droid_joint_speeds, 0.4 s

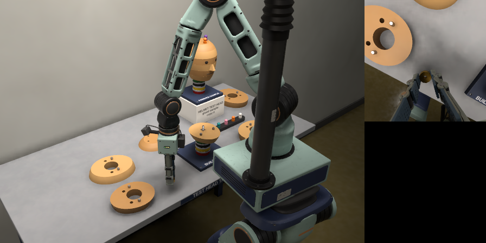R joints -26 29 27 138 -41 20 35, 227 249 56, 0 0 -100, 82 -58 0, 28. Torso joints 341. Base. Camera -661 691 851, 76 -42 -50, -49 -87 -1

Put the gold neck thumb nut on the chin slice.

[1.36, -0.37, 0.93, 0.13, 0.33, 0.38, -2.01, 0.88, 0.000, 0.000, 0.000, 0.000]
